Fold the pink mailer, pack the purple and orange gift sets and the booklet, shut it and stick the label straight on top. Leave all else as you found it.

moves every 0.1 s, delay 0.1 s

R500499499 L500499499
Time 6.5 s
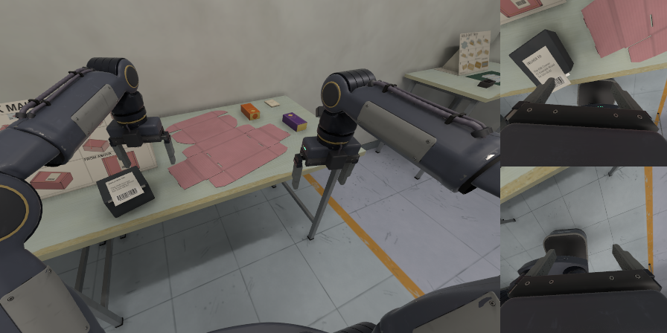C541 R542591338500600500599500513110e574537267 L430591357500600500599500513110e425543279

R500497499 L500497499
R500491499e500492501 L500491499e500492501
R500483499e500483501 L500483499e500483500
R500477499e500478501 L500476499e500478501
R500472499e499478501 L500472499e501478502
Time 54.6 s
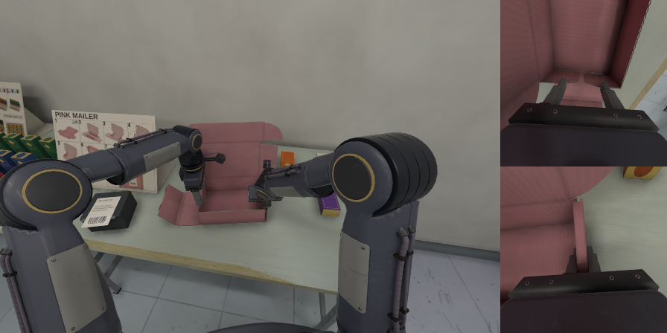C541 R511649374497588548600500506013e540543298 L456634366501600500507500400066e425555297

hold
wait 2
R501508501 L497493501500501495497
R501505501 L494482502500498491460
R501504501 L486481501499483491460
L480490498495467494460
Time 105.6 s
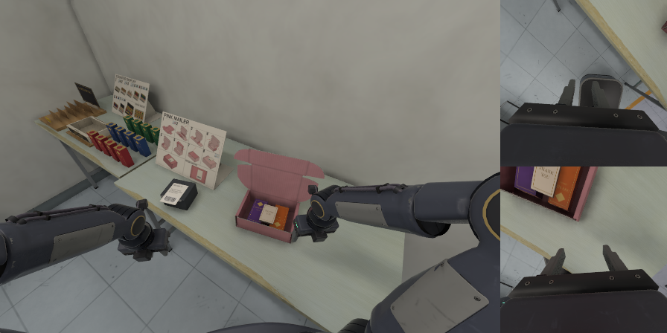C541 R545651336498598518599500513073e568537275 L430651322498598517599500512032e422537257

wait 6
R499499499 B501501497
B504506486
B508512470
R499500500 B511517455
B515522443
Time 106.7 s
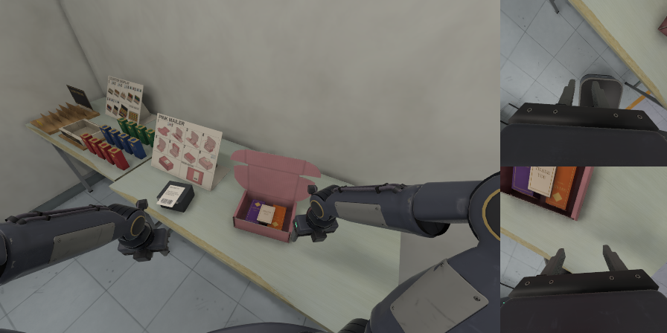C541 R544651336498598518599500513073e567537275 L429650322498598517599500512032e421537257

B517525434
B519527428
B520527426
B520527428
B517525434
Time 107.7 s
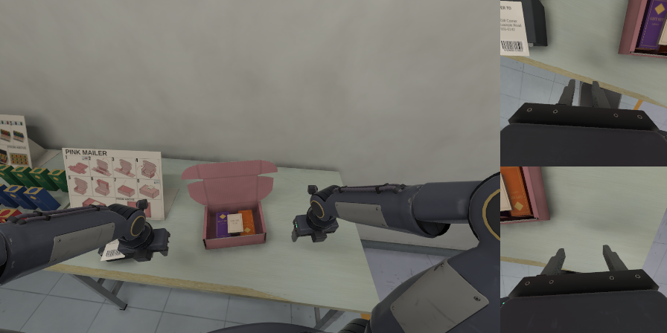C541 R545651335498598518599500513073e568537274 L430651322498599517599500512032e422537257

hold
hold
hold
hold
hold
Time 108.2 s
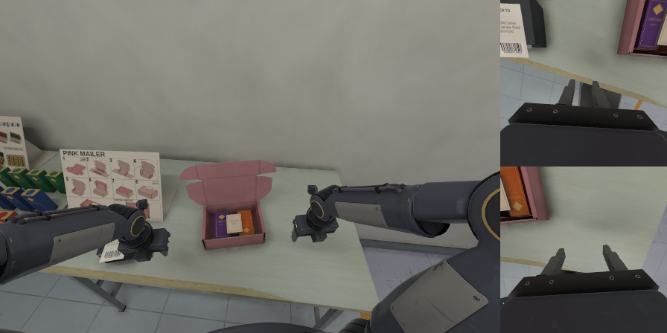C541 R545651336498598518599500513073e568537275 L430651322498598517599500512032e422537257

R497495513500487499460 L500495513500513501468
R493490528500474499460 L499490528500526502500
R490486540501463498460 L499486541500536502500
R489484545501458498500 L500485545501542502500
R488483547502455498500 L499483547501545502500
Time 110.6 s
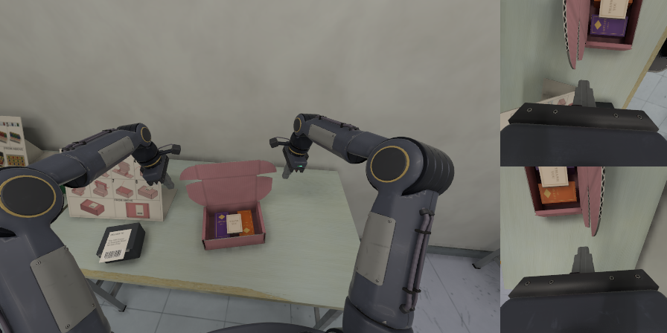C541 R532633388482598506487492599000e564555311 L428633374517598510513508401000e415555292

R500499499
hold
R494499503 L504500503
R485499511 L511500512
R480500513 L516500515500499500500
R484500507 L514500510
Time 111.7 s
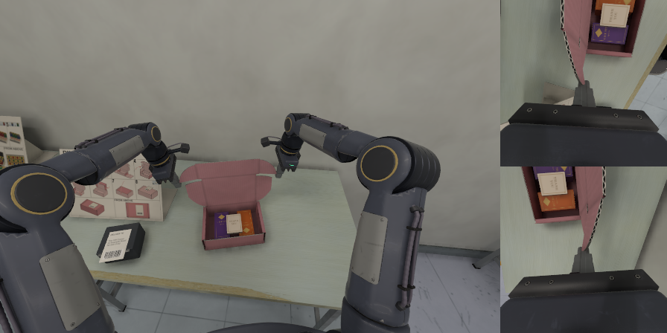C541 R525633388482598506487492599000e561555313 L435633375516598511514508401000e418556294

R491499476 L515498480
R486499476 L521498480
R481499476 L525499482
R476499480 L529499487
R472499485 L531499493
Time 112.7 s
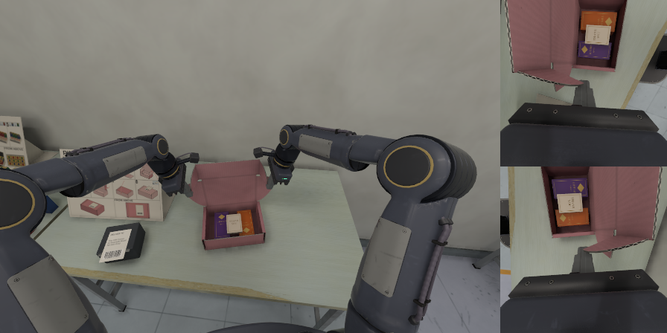C541 R517634375473596508486488598000e563549305 L445634366524596515513512402000e418549285

R525515521503498516500 L471515513506502485500
R519521527502497518500 L474522522507503483500
R510523530502497519500 L482524527508503482500
R500520526502497517500 L494519525506503484500
R493514518501498511500 L502513518504502490500
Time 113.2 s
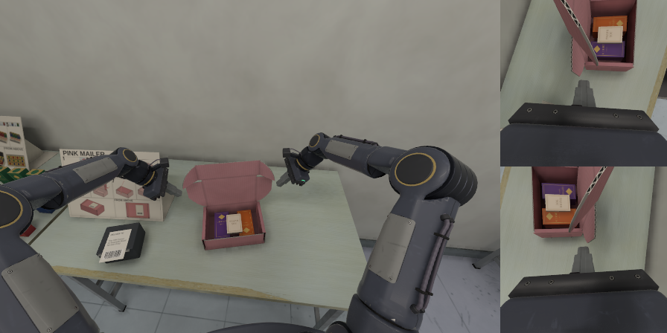C541 R526643388445583509487480597000e577560312 L433643375550583524514520403000e403560288

R489506508500499505500 L508506510502501495500
R488502501 L511502504
R490500495500500501500 L510501498500500499500
R494499490500500502500 L508500492500500498500
R495498485500499505500 L509499487501501496500
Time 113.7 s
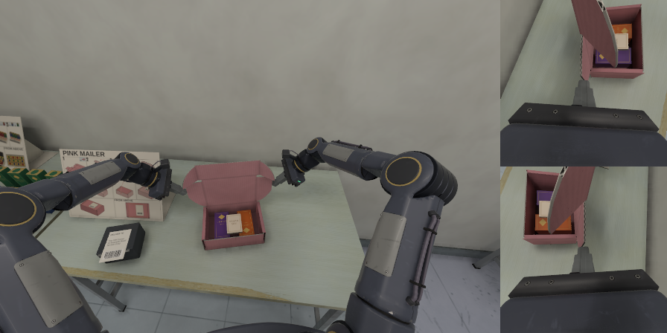C541 R522646391439579508487479597000e579567317 L436646379556579525514521403000e400567293

R494499480499498506500 L511498483501502494500
R493499478499498507500 L514499481501502493500
R488499476499498508500 L517499480501502492500
R483499475499498509500 L523498480501503491500
R478499476499498509500 L528499483501503491500
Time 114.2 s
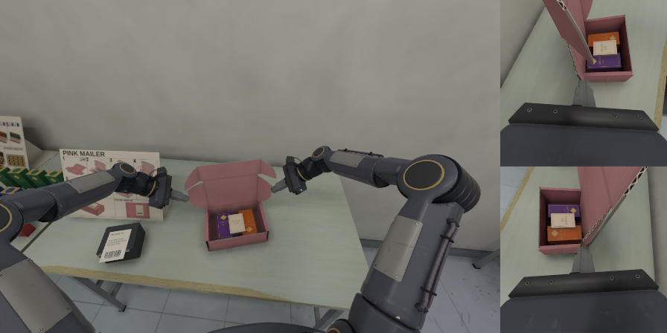C541 R520646381431572506487479597000e584566313 L441646371565572525514521403000e396566288

R474500480498498510500 L532500487501503490500
R470500485498497510500 L533499493501502490500
R486500493498498507500 L516499497500502492500
R517500503497499502500e503505502 L484499498498501496500
R536500514495500499540 L462500504495500499540
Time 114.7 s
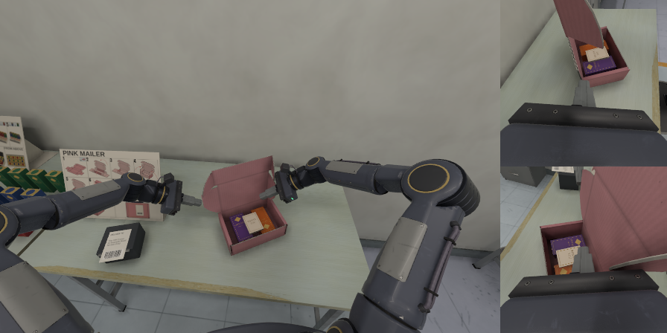C541 R510646374421561502487480597000e587569313 L453646366576561523513520403000e392570287

R534500524494500499540 L460500514494500500540
R522501531493500499540 L471501525493500500540
R507500533493500499540 L485501530493500499540
R498500526495500499540 L496500525495500499538
R497500514498500499540 L499500514497500500500
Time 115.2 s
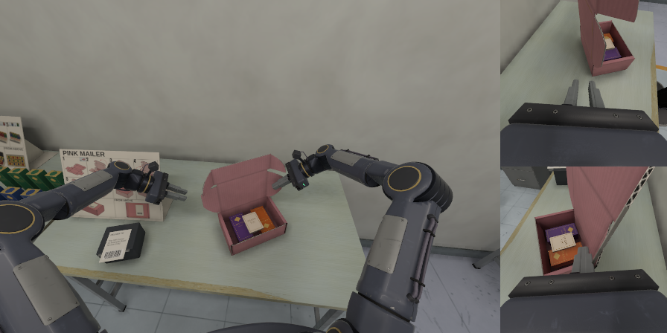C541 R522647388422562494486492599000e585577320 L438647377577562516513508401026e392577294

R499499505499500500540 L500498505
R500498500500500500539
R500499499
hold
hold
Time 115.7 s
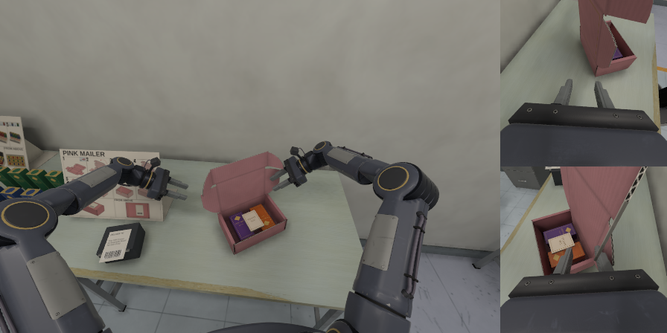C541 R521647391422563494486493599042e583580324 L438647380576563515514507401042e394580298

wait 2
R504499492500501500494 L497499498501500503460
R508500484498505498500 L494499498503499505460
R512502479495517492500 L491498497504499508460
R513505478491528487500 L489499497504499509500
R513509477489534484500 L488498497504499510471
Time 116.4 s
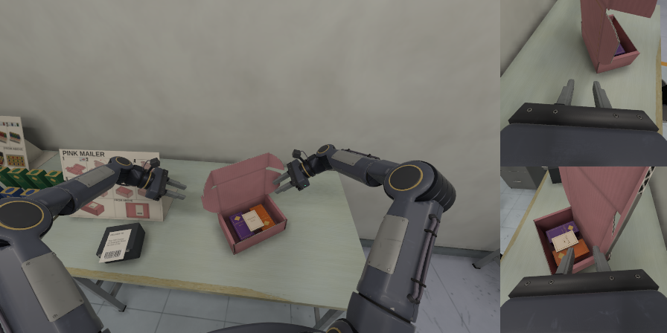C541 R524647386425566500497497600036e585573317 L435647379572567518514511402029e394577296

R511515477489536483500 L488498497505499510500
R508519480489536483500 L490498497504499509500
R505523484489537483500 L492499498503499507500
R500525494489536483500 L495499499502500504500
R497525503489534483500 L498499499501500502500
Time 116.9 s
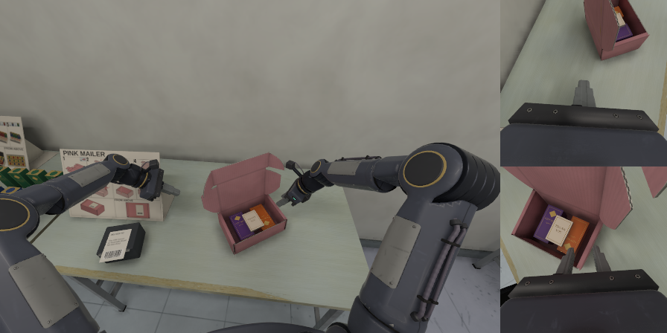C541 R529656376457587524559507580036e573553306 L430646379560576524513520403000e395570292

R496519507491528486500 L500499499
R497511506494520490500
R498506503497512494500
R499503501499505497500 L501499499
hold
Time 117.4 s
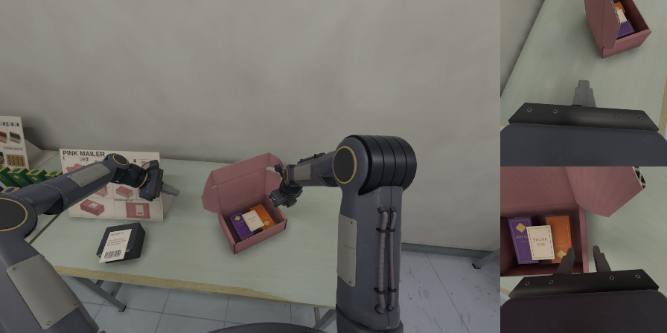C541 R528665378487596523588500547036e547552310 L430646378559577524513521403000e396570291

hold
R500499499500500500500
hold
R501502499
R501514500
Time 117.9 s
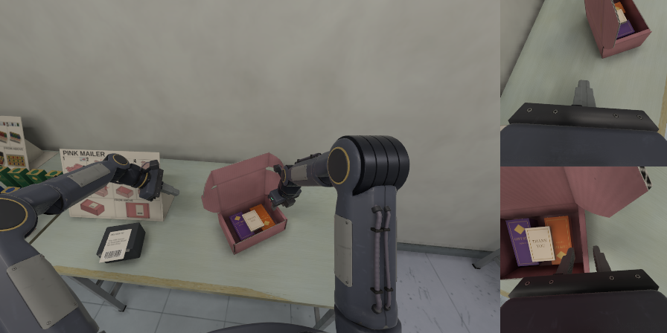C541 R527665378488597523589500546036e545552311 L430646378559577524513521403000e396570292

R501526500
R501528500
R501521499
R501510499
hold
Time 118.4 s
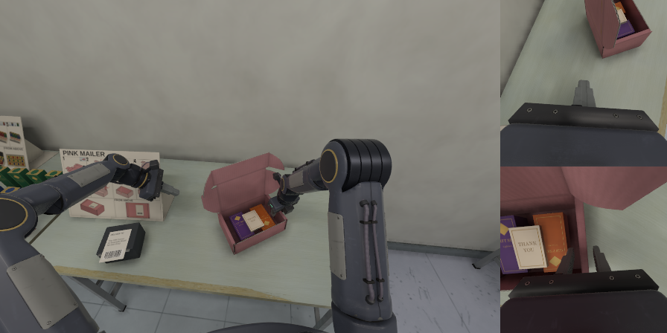C541 R528676378488597523589500546036e545557317 L430646378559577524513521403000e396570291

R500499499
R500499499500500500464
hold
hold
hold
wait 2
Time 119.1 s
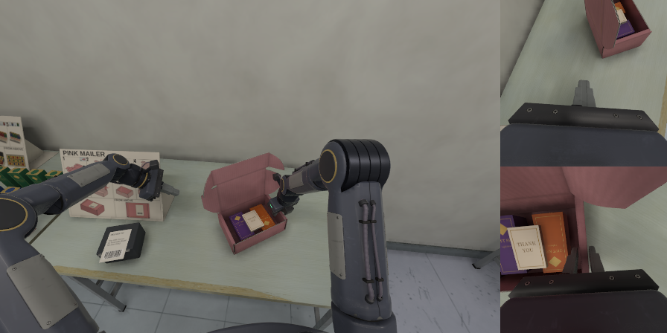C541 R528676378488597523589500546014e545558317 L430646378559577524513521403000e396570292

hold
hold
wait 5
R499500498500501500500
R497500496500502500500
R493500494500504500500
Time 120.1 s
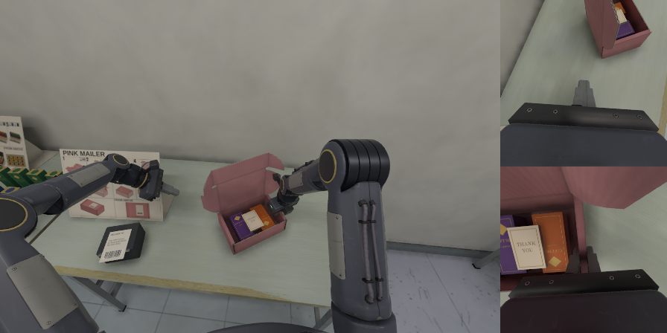C541 R527676378489597523589500545012e544558317 L430646378559577524513521403000e396570292

R490500491500506500500
R487499489500507500500
R485499488500509500500
R482499487500510501500
R481499486500510500500e470498490
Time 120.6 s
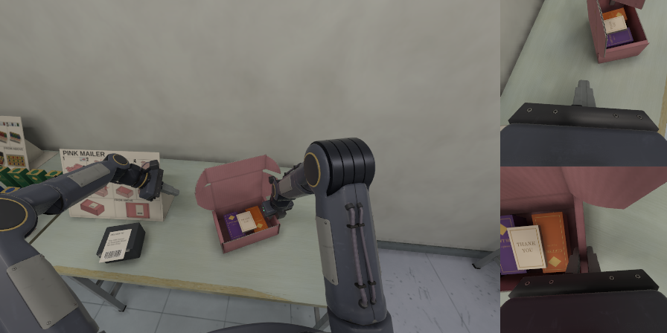C541 R521676373492597525594500533012e536556314 L430646378559577524513521403000e396570292

R482499486500510500500e469499489
R482499487500509500500
R485500489500508500500
R487500491500506500500
R491500492500504500500
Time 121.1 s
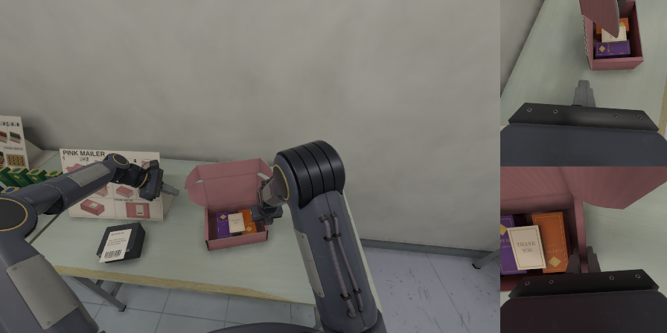C541 R512676367496597526599500517012e522555309 L430646378559577524513521403000e396570292

R495500495500503500500
R498500497
hold
hold
L510499499
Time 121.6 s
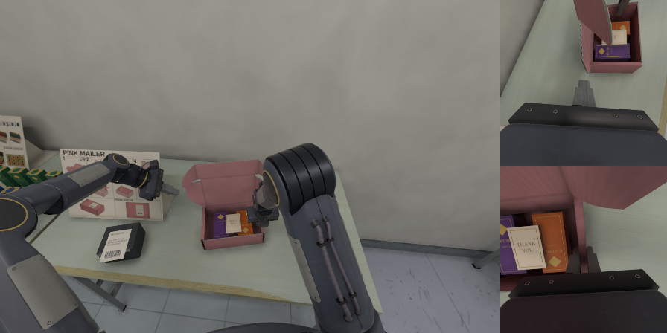C541 R510676365497597526599500513012e518555306 L430646378559577524513521403000e396570292

L519499498500499501500e509493503
L520499499
L515499500
L510500497500500499500
L509499492500500497500
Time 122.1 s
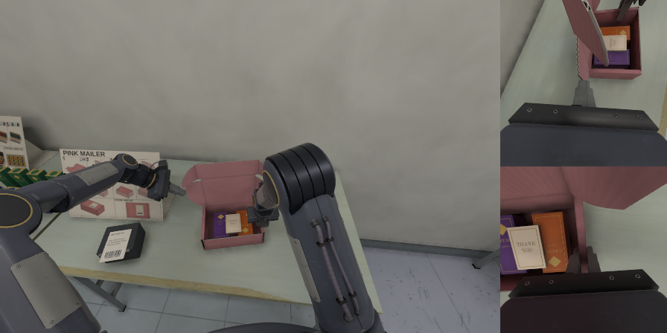C541 R510677365497597526599500512012e518555307 L436646378558578525514521403000e399568292

L509499488500501496500
L510499485501502495500
L513499483501502494500
L518499482501502493500
L525500483501502492500
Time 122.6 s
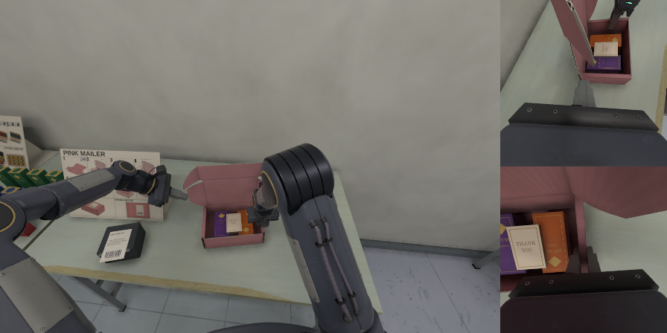C541 R510677365498597526599499512012e518555306 L440646372564573525514521403000e396567289

L530500486501502491500
L534500492501503490500
L530500497501503490500
L501500498499502494500
L469500500496500499540
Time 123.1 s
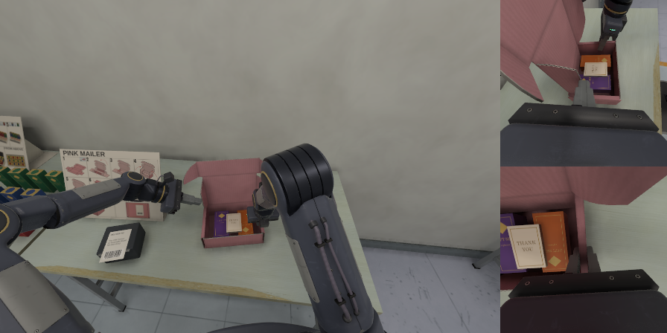C541 R510677365498597526599499512012e517555306 L454646368576561523513520403000e393570288

L457500509494499500540
L466500519493500500540
L480501527493500499536
L492501529494500499500
L498500520496500500500
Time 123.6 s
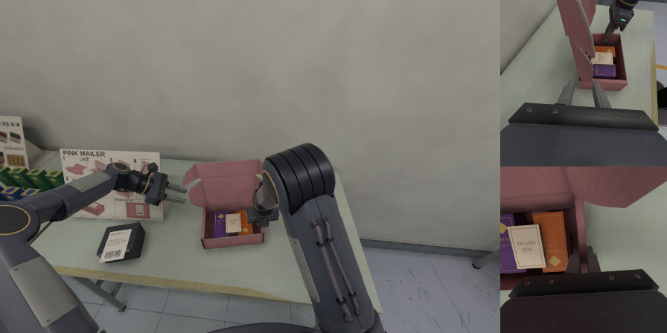C541 R510676365497597526599500513012e518555306 L437647376576562517514509401041e392577293

L500499509
hold
hold
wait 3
L502499500
hold
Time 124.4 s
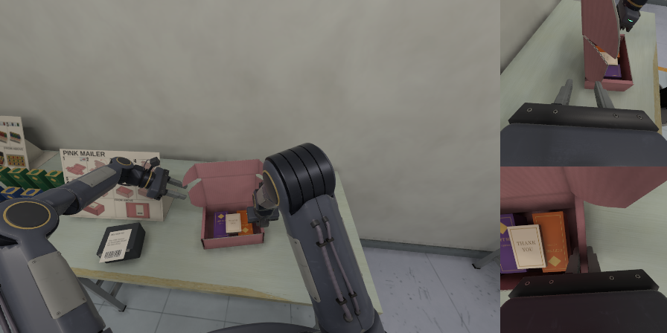C541 R510677365497597526599500513012e518555306 L437647380576563515514507401042e394581298

hold
hold
R500500499500500500522
hold
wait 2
R501499500
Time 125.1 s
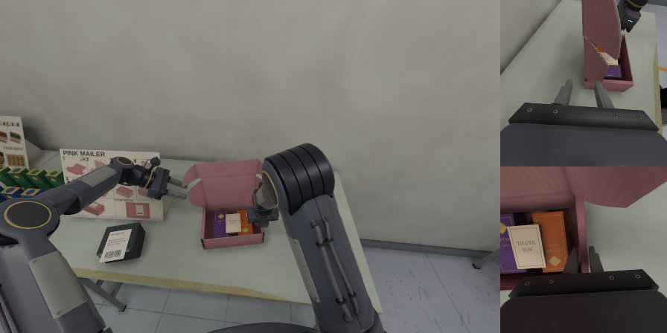C541 R509677365497597526599499513026e518555306 L437647381576563515514507401042e394581299

hold
hold
hold
R501496499
R501491499
R501482499
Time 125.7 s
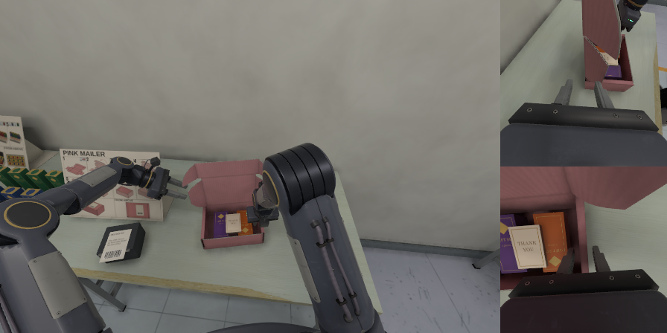C541 R509676365497597526599500513034e518555306 L437647381576563515514507401042e394581298

R501472499
R503467499502494503508
R507470499506482506500
R514476501508473509500
R518479504509470510500e580493503
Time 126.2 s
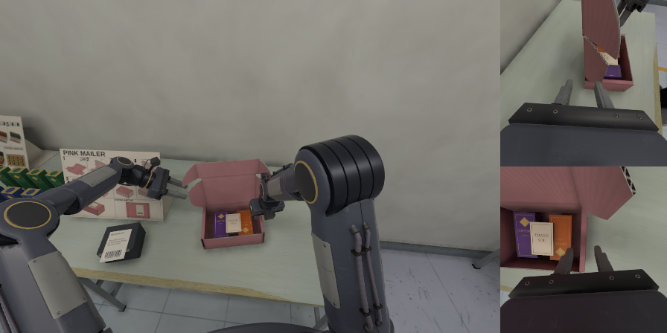C541 R511662365487595529596504529042e529547300 L437647381576563515514507401042e394581299

R521479508510468511500e579501502
R522481509511467511500e570508502
R523483510511467511500e560513502
R522484512511466512500e552519506
R522483518512463513500
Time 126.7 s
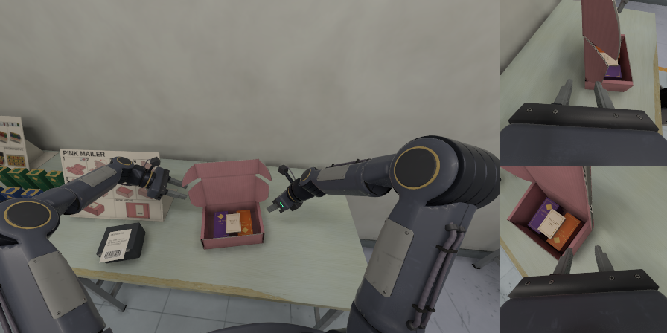C541 R522652370452584528562510578042e566547301 L437647381576563515514507401042e394581299

R519484524513461514500
R511487529514458514500
R501491532513463513500
R493496534509473509500
R488500529505484505500
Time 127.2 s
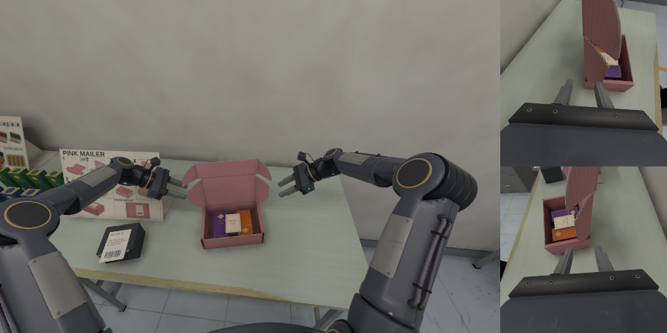C541 R527646384424565501499496600042e582566314 L437647381576563515514507401042e394581298

R484502516502493502500
R486502505501498501500
R490501500
hold
R499500499
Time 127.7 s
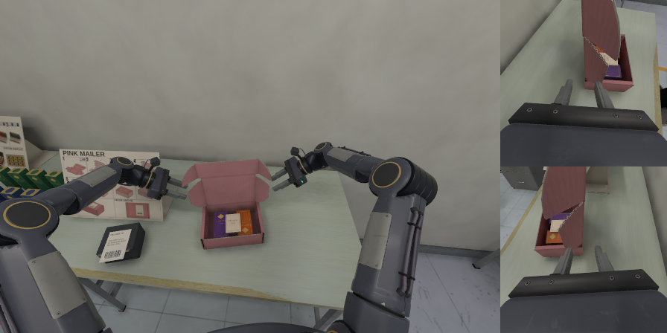C541 R521646391422563495488493599042e579576323 L437647380576563515514507401042e394581298

hold
hold
R487500499497500499500 L509499500497501499500
R476500498495499499500 L518499501495501499500
R475499494 L520500499496501500500
R483499490499499500500 L518499494
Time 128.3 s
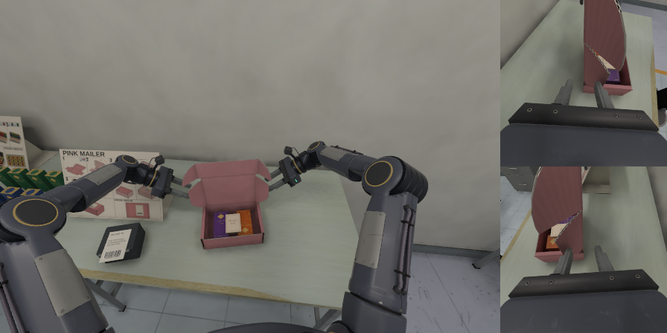C541 R515647390423563492488498599042e576576325 L442647381577563512513502401042e396581300

R486498488 L517498492
R485498489 L518498493
R484498492 L518499496
R483499494500500500460 L518499498500500499460
R484500496500500500460 L517499501500500499460
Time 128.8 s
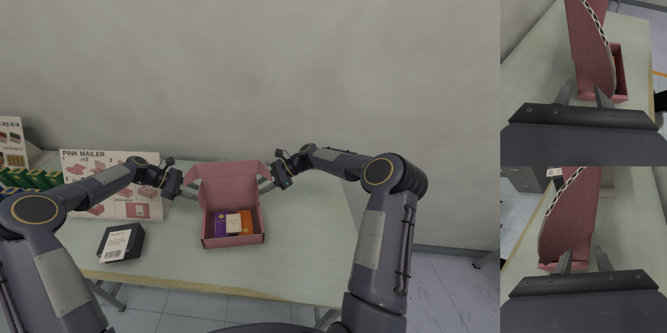C541 R507646386423563491487498599042e573573324 L451647379577563511513502401042e398578300

R484500498500500500460 L516499503500500500460
R485499501 L515499505500500500465
R484499502500500501465 L516500505
R486499504 L514500506
R486501502 L515499505
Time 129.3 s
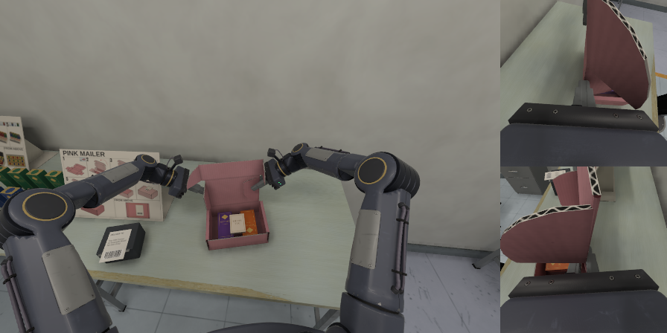C541 R501646387422563492488498599008e571574325 L456647381576564511513502401000e400579303

R486500501 L515499503
R486500499
R487500496 L515499497
R487500493 L516499494501501498500
R488501488506501500500 L516499489506501499500
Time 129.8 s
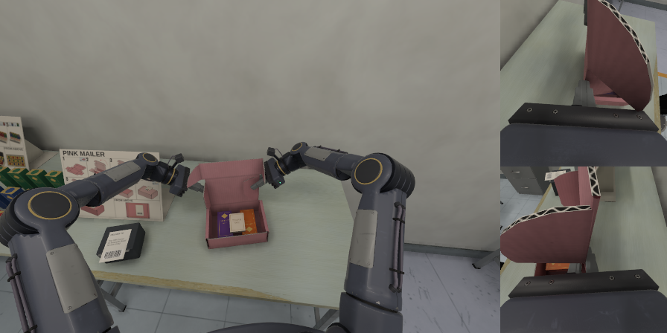C541 R500646388422562491487498599007e570575326 L456647383576564512514502401000e401579304

R488501484512501501500e505484488 L517500485512502500500
R488502483516501501500 L517501483515502500500
R488503483516500501500 L517502484516502500500
R488504484516500502500 L517503485516502500500
R488504485516501502500 L517504485516502500500
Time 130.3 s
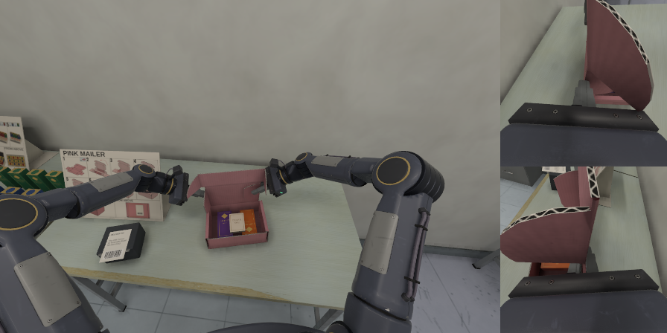C541 R501647382421561506487475596007e576569320 L456647377573562527513526404000e395574296

R488505485516500502500 L516505485515502500500e487505489
R487506485516500502500 L517507485515503500500e485510490
R487507485516500502500 L517508485515503500500e482516491
R487507486515500502500 L517508485515503500500
R487508486515500502500 L517509485515503500500
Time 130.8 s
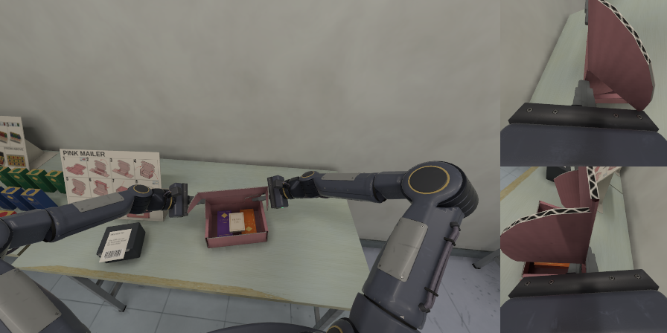C541 R502650376419553523489447584007e588571314 L457650372571554544512553416000e386576287

R487509486514500502500e531539500 L517510485515503501500
R488509487514500502500e532548500 L517510486515504501500
R488508488513499502521e526548500 L518509486514504500528
R487504492504499501500 L517505490505504499500
R487499497494500500500 L516500494495504498500
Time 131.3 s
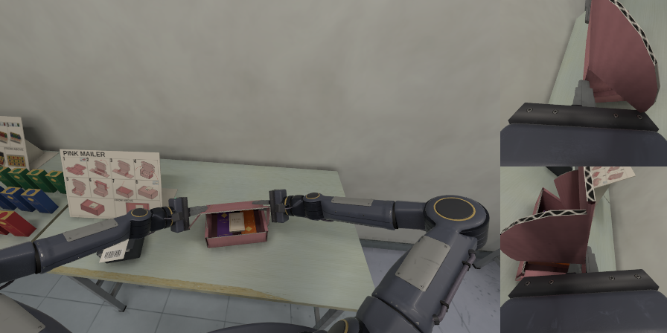C541 R502655371417543536491426567007e607591310 L457654367569544558510573433000e374592279

R488495500486500499500 L514497498488504497500
R494495506484501497500 L512495500484503496500
R502493507483503494500 L501491502483502498500
R513491507484504492500 L490490500484500501500
R528488508487507488500 L474488497486496505500
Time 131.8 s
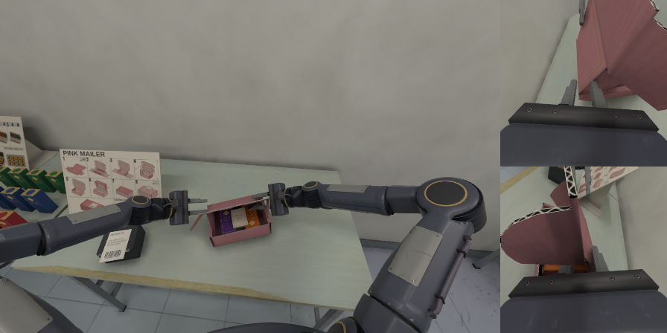C541 R502651373417551525489443582029e598580312 L457651368571553545510556418028e381581283

R537484506490508485500 L462484496489494509500
R542482503494508484500 L458482493491493512500
R541483501496507486500 L461483492493494512500
R529489501498505490500 L474488494496496508500
R513495501499502495500 L488495497498498504500
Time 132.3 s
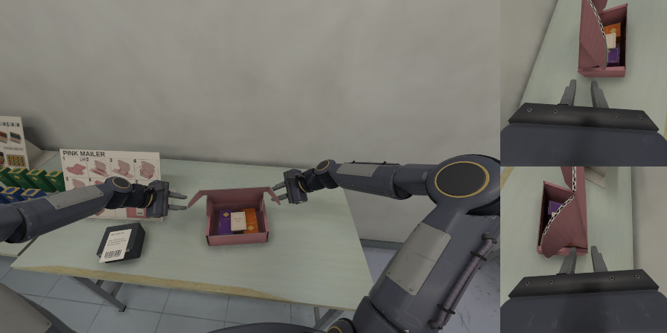C541 R521643376435571526489457590028e586558302 L439644365556572541511543410028e393561276

hold
hold
R500500498 L500499499
hold
L500499499
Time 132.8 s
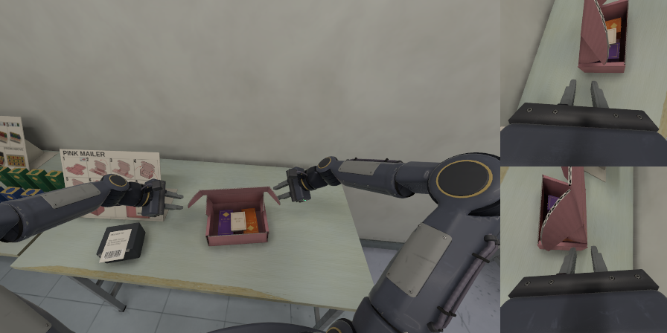C541 R523643376437573526488458590028e585555301 L437643365554573541512542410028e395558275

hold
R502497501496505499540 L501496502496495501540
R505492505489515497540 L501491508489486502540
R508486509483524494540 L502486513483477502540
R509483512478531493540 L502482516478470503540
R509481512476534492540 L504480516475467504540
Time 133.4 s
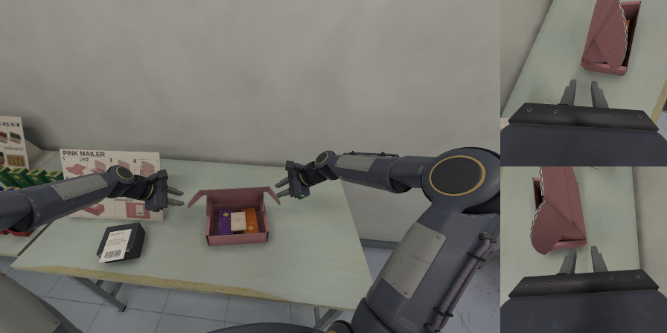C541 R525640378446580527505471596028e578551300 L438640368545580539528529409029e402554278

R507480510474536492540 L509479515474465504540
R501480506474536492528 L514481511474465504540
R493482500474536491500 L519483505474465504534
R486485493474536491500 L524487498474465503500
R481489488474536492500 L528490493475465503500
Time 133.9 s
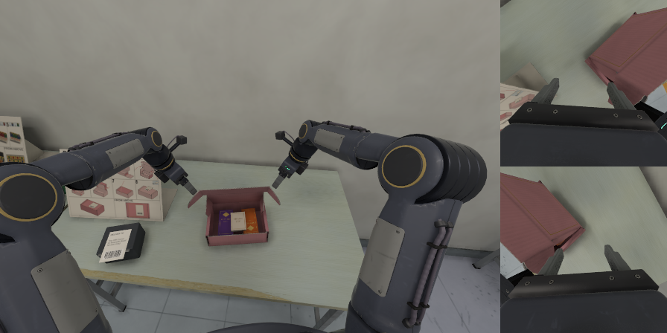C541 R526631382472595512561508579080e560547303 L443630375521596518577495436101e424550289

R479492486474536492500 L529492490475466504500
R478493485474535492500 L530493489474466504500
R480494486478531493500 L527494490477470503500
R484495488483524495500 L521495491483477502500
R490496491489515497500 L513496493489485501500
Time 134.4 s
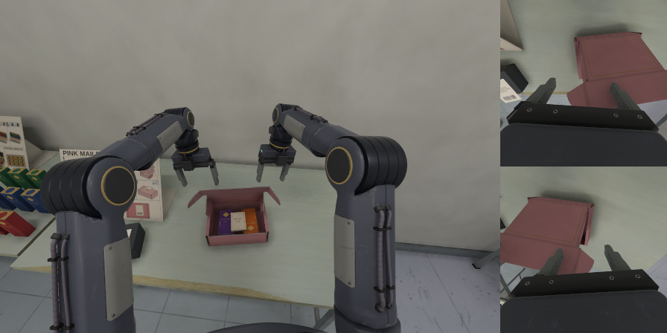C541 R516626376484597481596520520080e544553312 L458626371514598484599485497106e440557303

R495498495494507498500 L507498495494492500500
R498499498498503499500
hold
hold
L500499499
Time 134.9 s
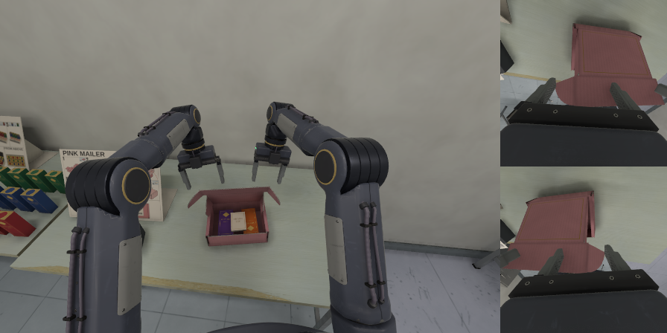C541 R513625374484595473598517504080e541555314 L461625369516596476598486513106e443560306

hold
R501502493 L501502494
R502508482500501500500 L502508485500501501500
R503513472 L502510474500502503500
R503516467500501501500 L503509467500503505500
R503518468500501502500 L502511468500500506500
